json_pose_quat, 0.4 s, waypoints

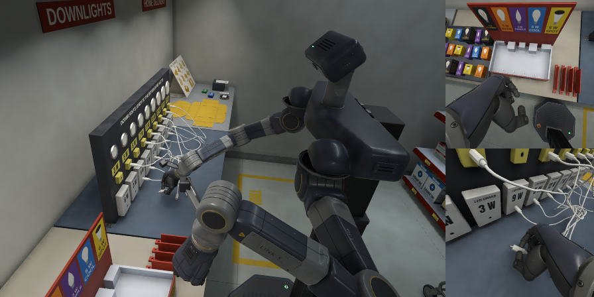R 590 -128 45, 24 31 -92, 53 -84 -14, 0, tips 18 36 106, 19 57 107, 7 45 62, -10 42 56, -22 42 51. L 355 384 301, -27 -51 -82, -69 -49 53, 11, tips 18 -29 106, 18 -66 107, 6 -44 74, -10 -40 66, -21 -39 60. Base. Camera 312 802 850, 4 -86 -50, -99 -9 8
{"right": {"position": [0.590, -0.128, 0.045], "rotation": [0.119, -0.944, -0.261, -0.162], "gripper": 0.000, "thumb": [0.018, 0.036, 0.106], "index": [0.019, 0.057, 0.107], "middle": [0.007, 0.045, 0.062], "ring": [-0.010, 0.042, 0.056], "little": [-0.022, 0.042, 0.051]}, "left": {"position": [0.355, 0.384, 0.301], "rotation": [0.302, 0.862, -0.407, -0.016], "gripper": 0.011, "thumb": [0.018, -0.029, 0.106], "index": [0.018, -0.066, 0.107], "middle": [0.006, -0.044, 0.074], "ring": [-0.010, -0.040, 0.066], "little": [-0.021, -0.039, 0.060]}, "base": [0.000, 0.000, 0.000]}

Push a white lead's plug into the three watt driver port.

{"right": {"position": [0.628, -0.117, 0.045], "rotation": [0.107, -0.969, -0.045, -0.217], "thumb": [0.021, 0.060, 0.088], "index": [0.025, 0.032, 0.089], "ring": [-0.010, 0.043, 0.056], "little": [-0.022, 0.042, 0.050]}, "left": {"position": [0.355, 0.385, 0.300], "index": [0.017, -0.066, 0.108], "middle": [0.007, -0.044, 0.074], "ring": [-0.010, -0.041, 0.066]}}
